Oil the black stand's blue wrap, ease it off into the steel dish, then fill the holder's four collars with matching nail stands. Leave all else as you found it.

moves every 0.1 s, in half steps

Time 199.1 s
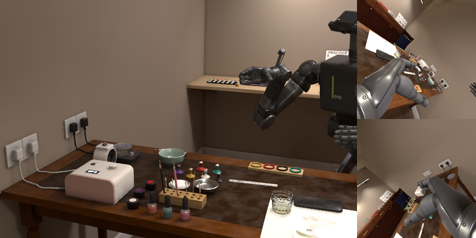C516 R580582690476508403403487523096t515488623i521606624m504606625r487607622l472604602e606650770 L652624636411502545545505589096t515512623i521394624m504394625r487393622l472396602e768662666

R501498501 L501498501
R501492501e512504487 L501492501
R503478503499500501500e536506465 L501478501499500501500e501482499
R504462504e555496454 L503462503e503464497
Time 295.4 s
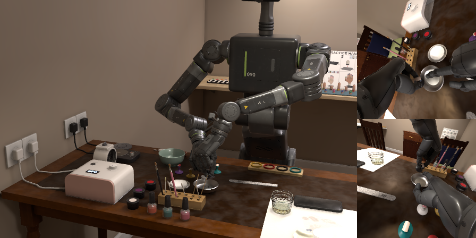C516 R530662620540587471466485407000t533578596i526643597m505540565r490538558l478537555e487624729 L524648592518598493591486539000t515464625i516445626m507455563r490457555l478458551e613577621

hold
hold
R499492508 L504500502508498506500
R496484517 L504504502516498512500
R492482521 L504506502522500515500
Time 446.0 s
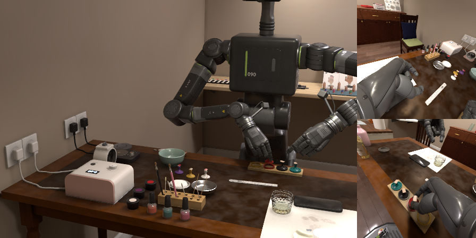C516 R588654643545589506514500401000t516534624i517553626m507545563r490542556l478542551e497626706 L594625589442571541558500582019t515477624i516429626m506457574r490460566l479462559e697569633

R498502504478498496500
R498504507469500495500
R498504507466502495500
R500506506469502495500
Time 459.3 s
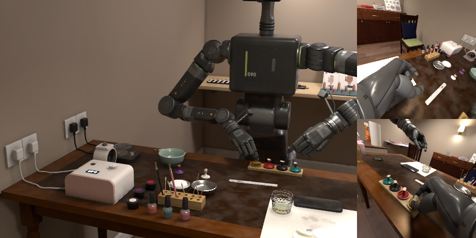C516 R576658650547584475507468405000t515536624i516555625m506545563r490543556l478542551e490627734 L594625589442571541558500582019t515477624i516429626m506457574r490460566l479462559e697570633

R499504499517500501500
R499502493525500502500
R499500490531500502500e488484436
R499502490534500502500
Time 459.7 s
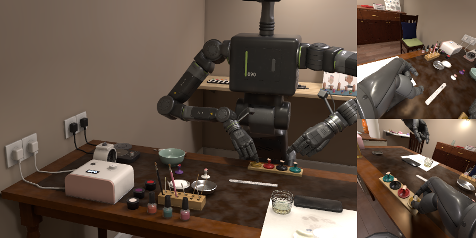C516 R576659649546588489507484402000t515536624i516555625m506545563r490543556l478542551e488625725 L594625589442571541558500582019t515477624i516429626m506457574r490460566l479462559e697570633

R499500490528500502500
R500500494520500501500
R499498499511500501500
hold
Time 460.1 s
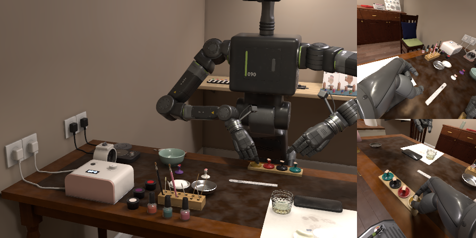C516 R577659649545589503507500400000t515536624i516555625m506545563r490543556l478542551e488623717 L594625589442571541558500582019t515477624i516429626m506457574r490460566l479462559e697570633

hold
hold
Rt501505498i501495498
Rt501500500i500499500
Rt500499500i500501500
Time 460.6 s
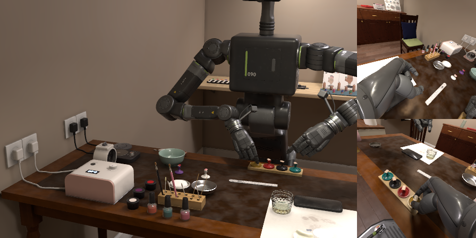C516 R576659648545589503507500400001t515535624i516556625m506545563r490543556l478542551e488623717 L594625589442571541558500582019t515477624i516429626m506457574r490460566l479462559e697570633

Rt500499500i500502500
Rt500498500i500502500
Rt500498500i500503500
Rt500492500i499510500m500498503r500498504l501498502
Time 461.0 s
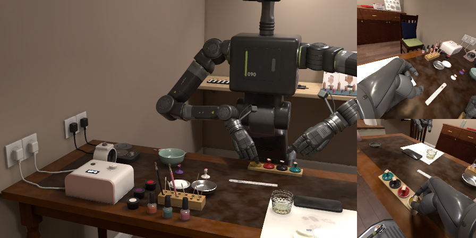C516 R576659649545589503507500400004t515532624i516558625m506545563r490543556l478542551e488623717 L594625589442571541558500582019t515477624i516429626m506457574r490460566l479462559e697570633

Rt500487500i499515500m500499503r500499503l500499503
Rt500488500i499514500m500499507r500498507l501498506
Rm500501505r500500504l500499504
Rm500500506r500500504
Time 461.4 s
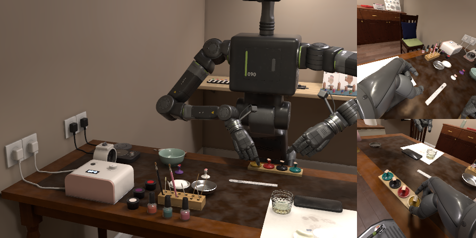C516 R576659649545589503507500400024t515520624i515574625m506544570r490541562l479540557e488623717 L594625589442571541558500582019t515477624i516429626m506457574r490460566l479462559e697570633

Rm500500505r500500502l500500502
Rr500500502l501499502
Rl500500502
Rr500499501
Rr500499501l500500501
R500498503
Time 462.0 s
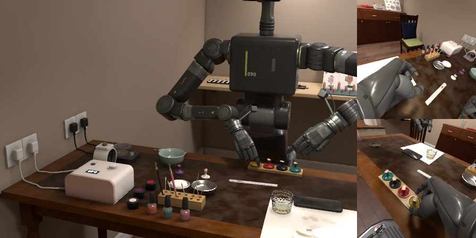C516 R576659649545589503507500400025t515519624i515574625m506544574r490541565l478539559e488623717 L594625589442571541558500582019t515477624i516429626m506457574r490460566l479462559e697570633

Rr500499501
Rr500500501
hold
R494490502
R486474502
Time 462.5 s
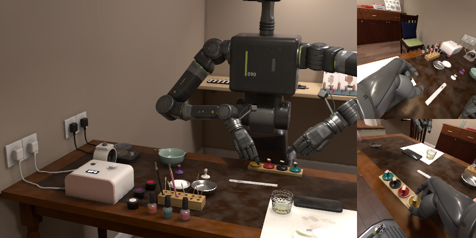C516 R576659649545589503507500400025t515519624i515574625m506544574r490540566l479539560e488623717 L594625589442571541558500582019t515477624i516429626m506457574r490460566l479462559e697570633

R470456497
R454442487500498500500
R439438474500498497500
R426440462500498494500
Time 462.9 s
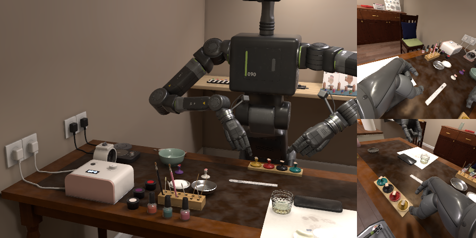C516 R566646645546589503507500400025t515519624i515574625m506544574r490540566l479539560e480615716 L594625589442571541558500582019t515477624i516429626m506457574r490460566l479462559e697570633

R416442454500498494500
R415442452500498494500e451428496
R425448457500498494500
R441458467
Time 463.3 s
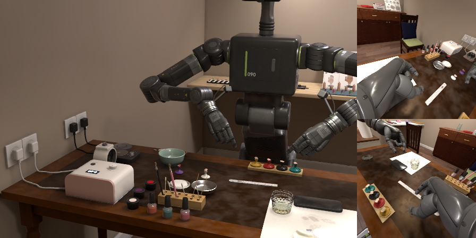C516 R549635635549587504509500400025t515519624i515574625m506544574r490540566l479539560e470601715 L594625589442571541558500582019t515477624i516429626m506457574r490460566l479462559e697570633

R464474481
R485488492499500499500
hold
hold
hold
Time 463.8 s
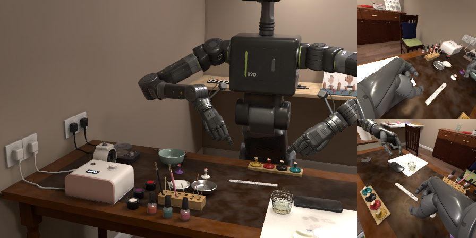C516 R546633633550586504509499400025t515519624i515574625m506544574r490540566l479539560e468598715 L594625589442571541558500582019t515477624i516429626m506457574r490460566l479462559e697570633

hold
hold
R501500504
hold
hold
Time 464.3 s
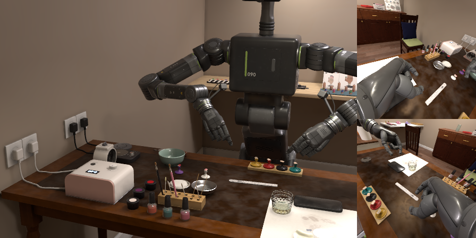C516 R546633633550586504509499400025t515519624i515574625m506544574r490540566l479539560e468598715 L594625589442571541558500582019t515477624i516429626m506457574r490460566l479462559e697570633

hold
hold
hold
hold
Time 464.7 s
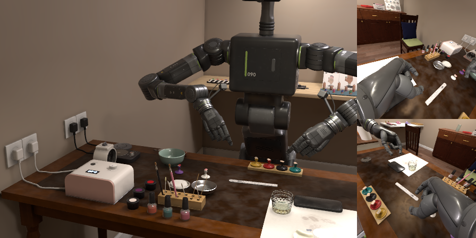C516 R546633633550586504509500400025t515519624i515574625m506544574r490540566l479539560e468598715 L594625589442571541558500582019t515477624i516429626m506457574r490460566l479462559e697570633

hold
hold
hold
hold
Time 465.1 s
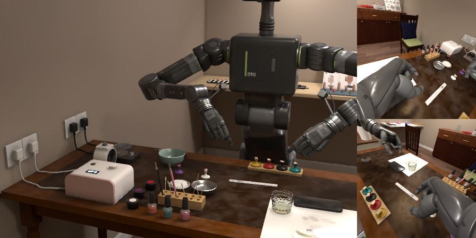C516 R546633633550586504509499400025t515519624i515574625m506544574r490540566l479539560e468598715 L594625589442571541558500582019t515477624i516429626m506457574r490460566l479462559e697570633

done
